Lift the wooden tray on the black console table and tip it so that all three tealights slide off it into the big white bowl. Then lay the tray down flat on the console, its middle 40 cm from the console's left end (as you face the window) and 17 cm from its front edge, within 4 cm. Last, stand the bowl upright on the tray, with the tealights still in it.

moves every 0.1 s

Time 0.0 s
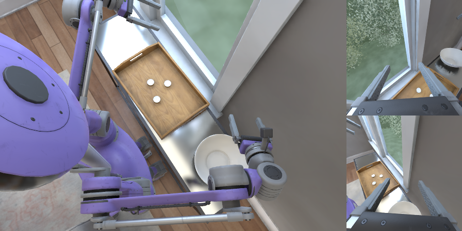C574 R555678298503559580599508490080e451653239 L484674392586551500496506400080e419654290

R500500500500500500472 L500500500500500500472
R498505503499497496500 L499506505500499500500
R495514507497493491500 L497515513499498501500
R492523512495489485500 L494524519498496501500
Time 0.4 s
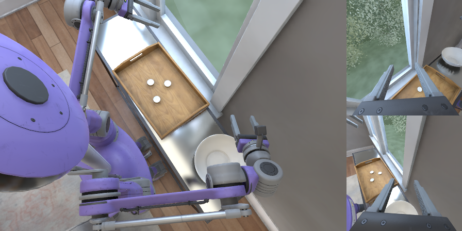C574 R554682300503562579600498498052e450653239 L483679396586551501499505400052e419654291

R490530516494485480500 L492531521498495501500
R488533516493483478500 L490534520499494502500
R488533516493483478500 L488535518499493502500
R489533516493483478500 L487535515499493501500
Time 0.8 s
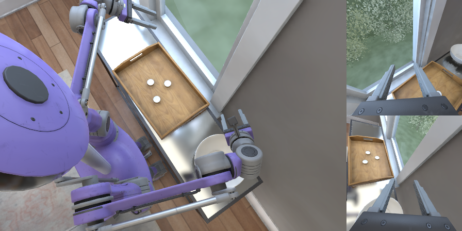C574 R549697307505568573591467524052e445653235 L479694404585553508508502400052e420654295

R489533516492483477500 L487535513499493501500
R490533516492483478500 L486535511499492501500
R489533515491483478500 L485535509499492501500
R490532515491483478500 L485534507500492501500
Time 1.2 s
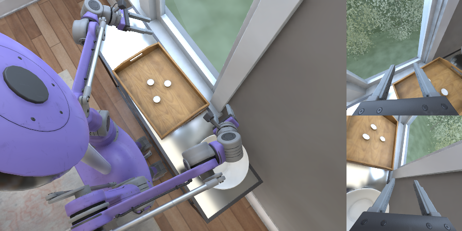C574 R544711315512574566565444552052e443654229 L473709409583553517519501402052e421653297

R490531515491483478500 L485533506500491501500
R490531514490484479500 L485533505500491501500
R490531514490484479500 L485533504500492501500
R491531514489483479500 L484533503500492501500
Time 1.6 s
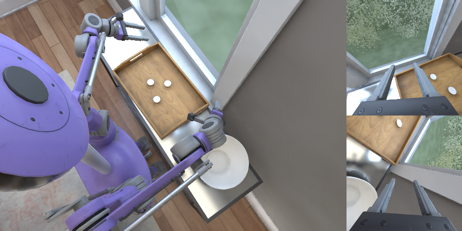C574 R540725321521578558529438573052e445654223 L466724411580554528532501405052e421653298

R491531514488482480500 L484533503500492501500
R491531513488483481500 L485533503500492501500
R491531513487483481500 L485533502499492501500
R491530513487483481500 L485532502499492500500
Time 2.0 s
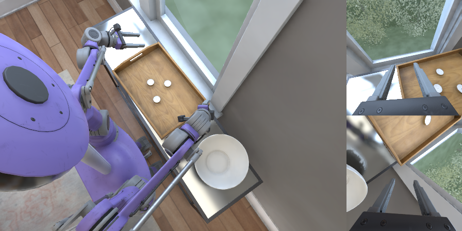C574 R536739327531581550490451587052e452653222 L459739412575554537543501410052e422653302

R492530512486483481500 L485532502499493500500
R492529512486483481500 L486531502500493500500
R492527512485483482500 L487529503500492500500
R494525510486484484500 L489526505499493500500
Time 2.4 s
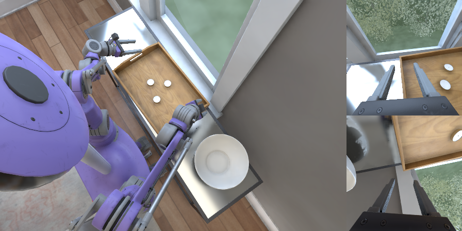C574 R532752332542581541456478587052e462652228 L453752413571554545553500415052e421653313

R497522508487487486500 L493524506499494501500
R499519507489490490500 L498520506500495501500
R501517505491492493500 L502516505500496500500
R502511502494494496500 L502510504
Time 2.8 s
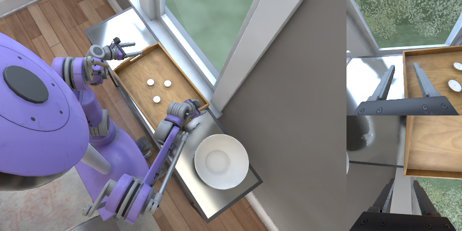C574 R532760335548580536442499581052e468652237 L453760416568554550559500419052e421654324

R501505501 L501504502
hold
hold
R500501500 L501501500
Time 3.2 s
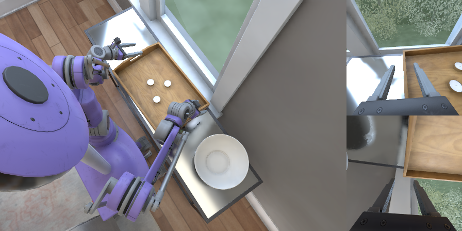C574 R533761335548580535441500580052e469653239 L453761416568554550559500419052e421654326

R502508501 L504506501
R505516502 L506511503
R508523504 L509517505
R510527505 L512520507
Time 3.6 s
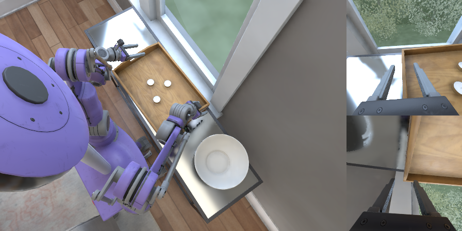C574 R535769336548580536441500580052e472653246 L456766417568554550559500419052e421656333

R509526505 L511519507
R507522505 L509516506
R506517504 L507512505
R505512503 L505509503
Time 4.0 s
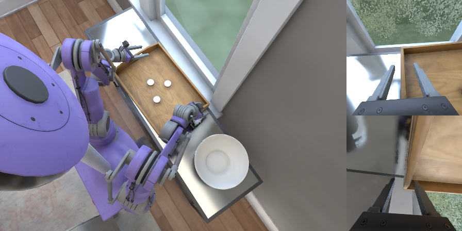C574 R538778338548580536441500580052e478657257 L460773420568554550559500419052e422660344

R502506502 L503504502
R500502500
L500500499
hold
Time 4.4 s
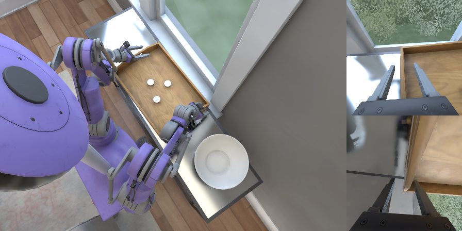C574 R539779338548580535441500581052e480658258 L460774420568554550559500419052e423661346

R500500501500500500460 L500500500500500500460
R500500501500500500460 L500500500500500500460
R500500500500500500460 L500500500500500500460
R500500499500500500465 L500500500500500500462
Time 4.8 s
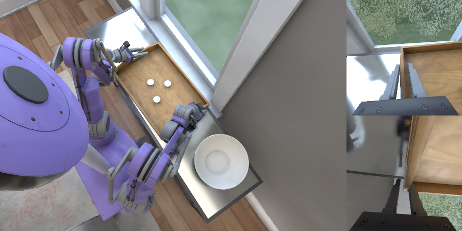C574 R538779339548580536441500580014e480658259 L460774420568554550559500419016e423661346

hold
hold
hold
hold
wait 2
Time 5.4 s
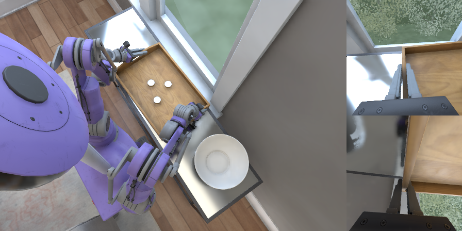C574 R539779339548580535441500581011e480658259 L460774420568554550559500419011e423661346

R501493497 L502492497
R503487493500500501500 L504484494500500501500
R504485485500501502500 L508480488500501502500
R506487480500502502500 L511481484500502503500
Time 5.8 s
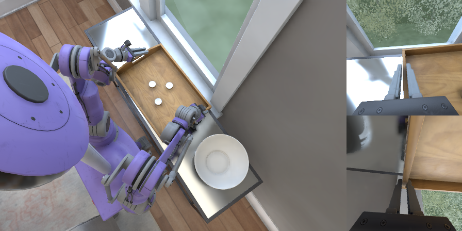C574 R540774334547581535442498581013e477656253 L463767417568555549558501418012e423657336

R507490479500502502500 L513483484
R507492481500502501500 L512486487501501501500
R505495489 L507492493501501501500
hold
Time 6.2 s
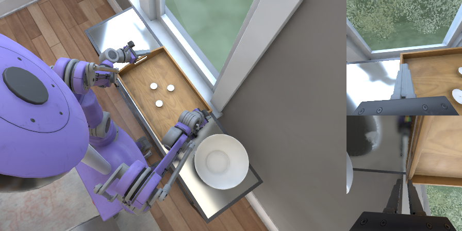C574 R542771328547582535443497582018e474654246 L467762412567556548556503418000e422654323

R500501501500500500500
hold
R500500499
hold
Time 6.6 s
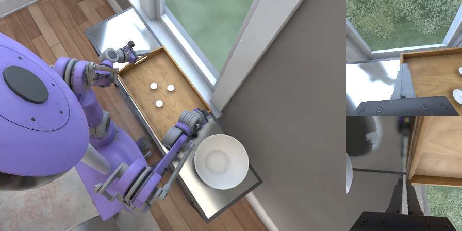C574 R542771328546582535443497582005e474654246 L467762412567556548556503418000e423654323

R500500500
R500500501500500500540 L500500501500500500540
R499500502500500500540 L499500502500500500540
R498500504500500499540 L497500503500500500540
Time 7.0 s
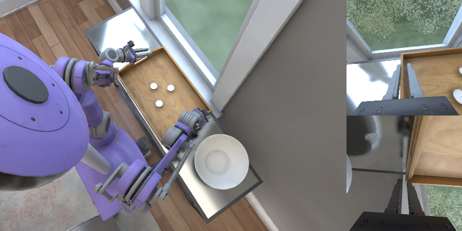C574 R542771329547581535443497582022e474654247 L467762413567556548556503418023e423654323

R497500506500500498529 L496501506499500499528
R496501506500501498500 L496503507
R498506505501501497500 L497508505500501499500
R500510502501500497500 L499515503500501498500
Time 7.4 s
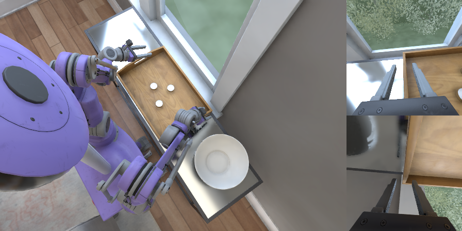C574 R541773331550579535444499583044e475654249 L465765415569555547556502417044e423655329

R501514501500500498500 L500520502
R502515501500501499500 L501522501499500499500
R502512501500501499500 L501519500
R501509500 L500513499
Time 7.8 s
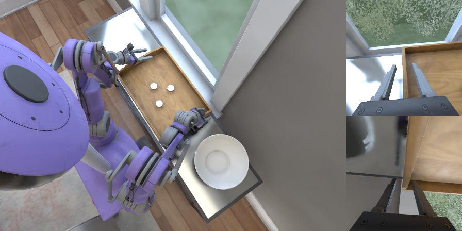C574 R542779331552578534445500583044e479657256 L465774416570554547556500417044e424660343

R500505500 L500507499
hold
L500500500
hold
R500500500500500500460 L500500500500500500460
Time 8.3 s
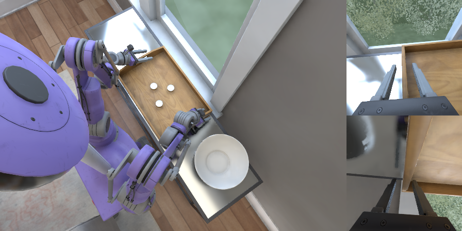C574 R542780331552578534445500583044e480657257 L465775415570555547556500417044e424661345

R500500500500500500460 L500500500500500500460
R500500500500500500460 L500500500500500500460
R500500500500500500472 L500500500500500500473
hold
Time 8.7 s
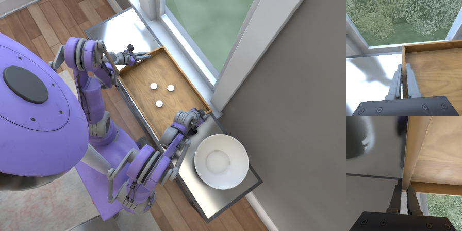C574 R541780331552578534445500583011e480657257 L465775415570555547556500417011e424661345

hold
hold
hold
R501493498500500501500 L501491498500500501500
R502487495 L503482496
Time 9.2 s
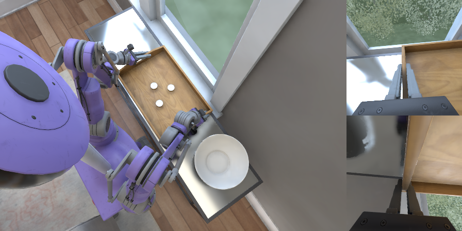C574 R542779331552578535444500583011e479657256 L466773415570555547556500417011e424660343

R503485489501501502500 L506476492501501503500
R504486486502501503500 L507474489502501503500
R505488486502501503500 L508475488502501503500
R504492488502501503500 L508480490502501503500
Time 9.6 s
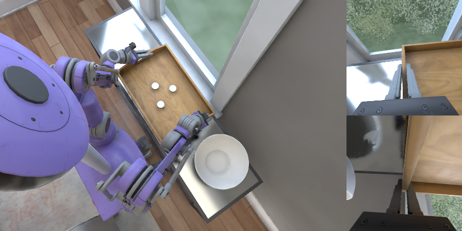C574 R544773325549579537446495584011e474654247 L469762410568556547554505416011e423654324

R503495493 L505488494
hold
hold
hold
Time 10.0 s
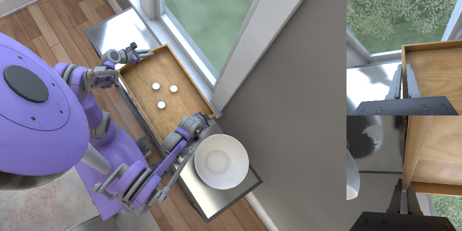C574 R544772325549579537446494584011e473654246 L470760410568556548554506416011e422653318

R503496492501501502500 L505488494501501502500
R507491485503502503500 L512476488503501503500
R511485480505502502500 L517465482506502502500
R514481481508502500500 L519457481508502500500
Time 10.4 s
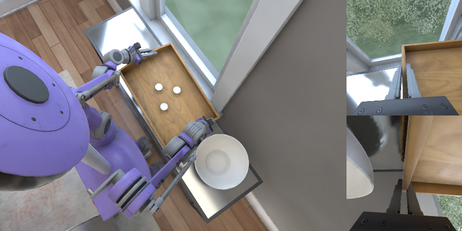C574 R548767318548577541448487584011e470653241 L476748404568554550552513415011e418653302

R515474485510503497500 L519452484511503496500
R516468489512503493500 L518449487513503493500
R515465494513503490500 L514450490513503490500
R514463497513503489500 L510453492513503488500
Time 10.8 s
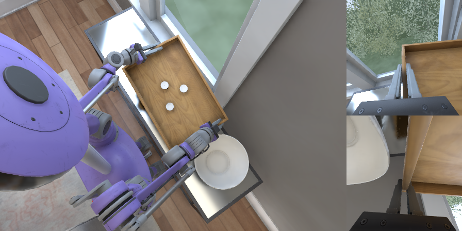C574 R555753315559561553449477583011e460652233 L483727399576535556551523417011e408657280

R512461497512503488500 L508456493513503487500
R509461496512503487500 L506458493512503487500
R507461495512504487500 L504459493512503487500
R507460493512504487500 L504460492512503487500
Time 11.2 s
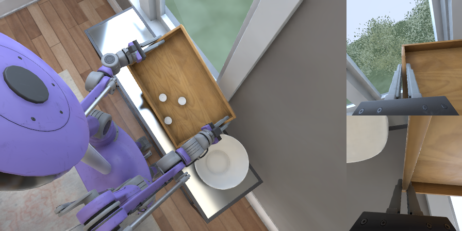C574 R559736313572537559448472581011e452653227 L486709395583507556552528419011e405660274

R507460490512504487500 L505460490511504487500
R507459487512505487500 L506460488511504487500
R507457483511505487500 L509458485511505487500
R509455478511506487500 L513455483511506487500
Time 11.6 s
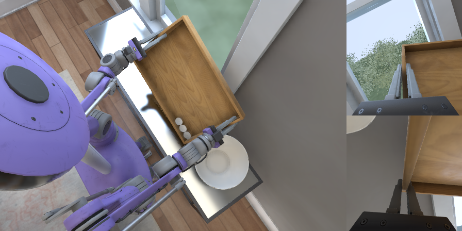C574 R562717307581511558448469579011e444655222 L490691390585481549552531421011e403661272

R511455472511507488500 L519453479511507488500
R513456467511508489500 L523453476510507489500
R515460464510508490500 L526455474510508490500
R516464463509508491500 L529458472509508491500
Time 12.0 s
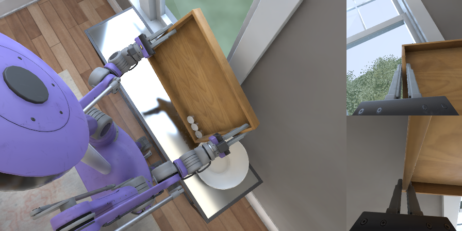C574 R568699293587489548451465580011e435657221 L500671380585460534549535420011e397661275

R516471462508508493500 L532462471508508493500
R517476461508508494500 L533465470508508494500
R517482459508508494500 L534469467508508495500
R518488458508508495500 L535473465508508496500
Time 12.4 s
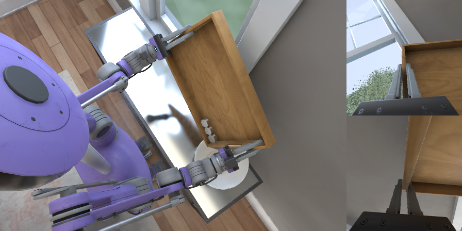C574 R575690276590476536457459580011e431658228 L514656366584449519543541420011e390659284

R518496457508508496500 L536479463508507497500
R518503456508508497500 L536484460508507497500
R518509455508507497500 L534489457508507497500
R517514455508507496500 L531493454508506497500
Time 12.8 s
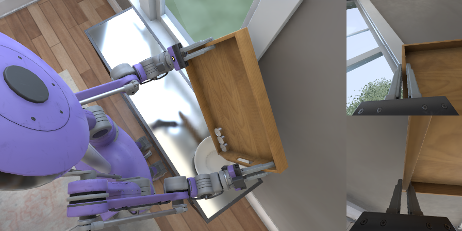C574 R583692257592467524462451579011e442654238 L529650348582443504538549421011e390656296

R514516454509507494500 L524497451509506495500
R511516454510506492500 L515500449510506492500
R505511459510505489500 L500502452510505489500
R498504467509504486500 L484503458510504485500
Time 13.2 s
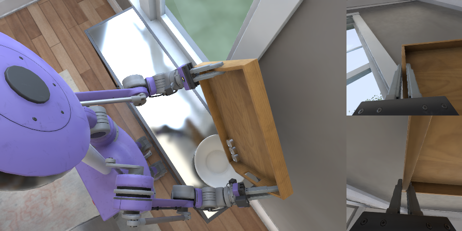C574 R586698238587452511460446574011e470653241 L533651327573433490540554426011e394654306

R490498477508503484500 L471504468509503483500
R486493485508502483500 L463506476508502483500
R483490491507501482500 L458508482507501482500
R481489495507501482500 L456510486507501482500
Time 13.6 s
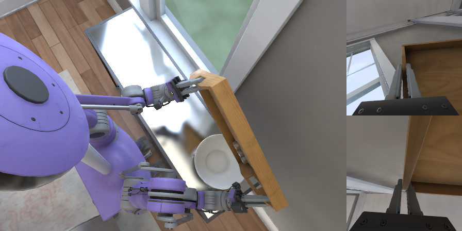C574 R579695232571430504448451570011e492658239 L516654317553417481552549430011e398653309

R480488498506500482500 L455511488507500482500
R480488499506499483500 L455512489507499483500
R481490500506499484500 L460513490506499484500
R484492500506499486500 L466512491506499486500
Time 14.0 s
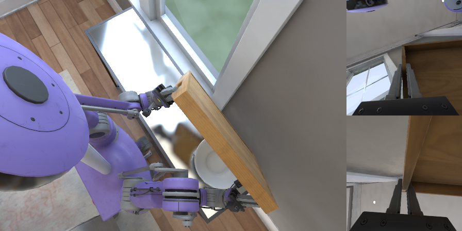C574 R571690231552415498436459565011e501662239 L498660312532409475564540435011e404652310

R487494501505500488500 L473511493506499488500
R490495501505500491500 L479509495505500490500
R494496500503500495500 L488505497
R498498500 L495501498502500498500
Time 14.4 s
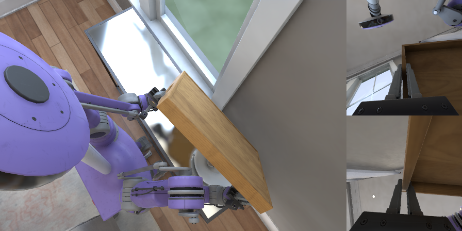C574 R568689232543410495431464563011e505664240 L490663311522407471569536437011e411652312

hold
hold
hold
hold
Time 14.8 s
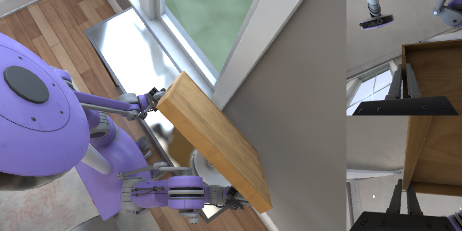C574 R568689232543410495431464563011e505664240 L490663311522407471569536437011e411652311

R500498499501501499500
hold
R500499500502501499500
hold
